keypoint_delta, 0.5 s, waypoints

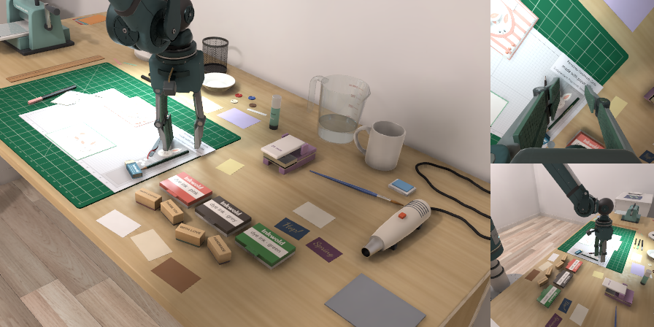R -103 631 1095, 7 100 4, 99 -6 -11, 59. Camera 663, 4 54 84, 100 -7 0

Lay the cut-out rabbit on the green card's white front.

R499492494501500497502500503
